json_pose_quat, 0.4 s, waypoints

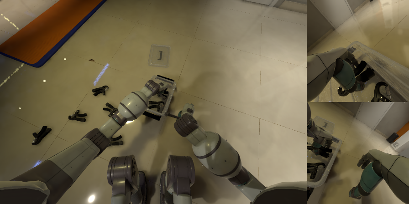R 500 -199 230, 1 0 -100, 79 -61 0, 90, tips 22 2 153, 30 113 155, 6 113 155. L 730 -77 103, -1 1 -100, -80 60 1, 53, tips 22 -19 153, 30 -95 154, 6 -90 154. Base. Head 0 69. Camera 322 0 918, 36 0 -93, 0 -100 0
{"right": {"position": [0.500, -0.199, 0.230], "rotation": [0.000, -0.897, -0.441, -0.005], "gripper": 0.090, "thumb": [0.022, 0.002, 0.153], "index": [0.030, 0.113, 0.155], "middle": [0.006, 0.113, 0.155]}, "left": {"position": [0.730, -0.077, 0.103], "rotation": [0.002, 0.446, -0.895, -0.005], "gripper": 0.053, "thumb": [0.022, -0.019, 0.153], "index": [0.030, -0.095, 0.154], "middle": [0.006, -0.090, 0.154]}, "base": [0.000, 0.000, 0.000], "head": [0.001, 1.199]}

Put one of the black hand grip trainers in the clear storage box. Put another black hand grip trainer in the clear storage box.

{"right": {"position": [0.500, -0.201, 0.230], "rotation": [-0.001, -0.897, -0.441, -0.004], "gripper": 0.091, "middle": [0.006, 0.114, 0.155]}, "left": {"position": [0.730, -0.075, 0.041], "rotation": [0.003, 0.450, -0.893, 0.001], "gripper": 0.039, "thumb": [0.023, -0.044, 0.148], "index": [0.030, -0.078, 0.152], "middle": [0.006, -0.079, 0.152]}, "head": [0.004, 1.198]}
